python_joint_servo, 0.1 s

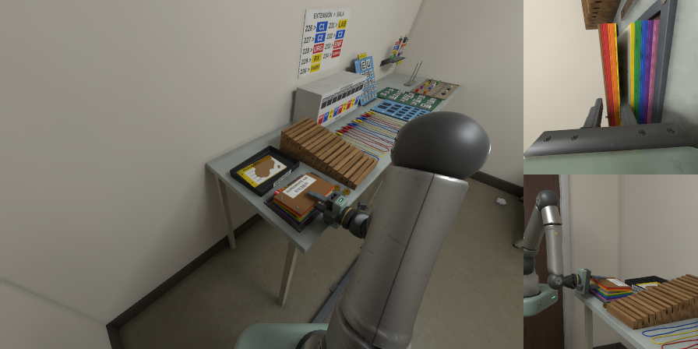R joints 21 29 -12 139 -77 -85 103, 478 -25 63, 72 68 -13, -10 -9 -99, 28. Torso joints 370. Base. Head 0 42. Camera 16 150 588, 74 0 -67, 0 -100 0
arm.servo_j([0.374, 0.506, -0.210, 2.426, -1.336, -1.481, 1.806])
arm.gripper.move(0.028)
torso.move(0.370)
base.move(0.000, 0.000, 0.000)
head.move(-0.001, 0.732)

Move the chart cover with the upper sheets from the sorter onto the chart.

arm.servo_j([0.374, 0.499, -0.209, 2.427, -1.335, -1.483, 1.808])
